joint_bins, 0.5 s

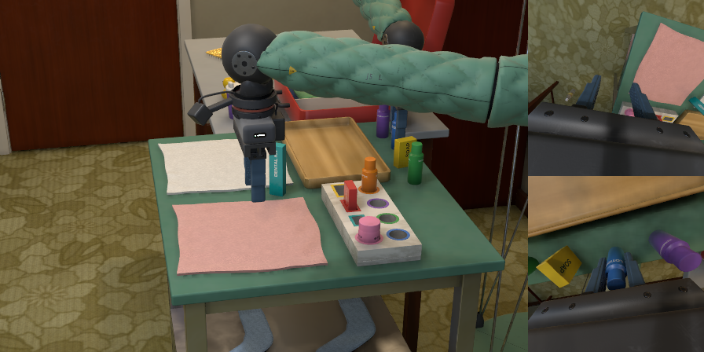R joints 53 43 -104 126 43 -78 92, 420 -99 44, 0 0 -100, 0 -100 0, 29. L joints 45 48 -45 85 61 -95 24, 835 454 213, 0 0 -100, 0 -100 0, 50. Torso joints 902. Camera 1027 1652 805, -15 -89 -43, -98 17 -1

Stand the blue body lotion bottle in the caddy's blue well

145 128 140 152 151 106 136 54 128 128 128 128 128 128 128 115 128
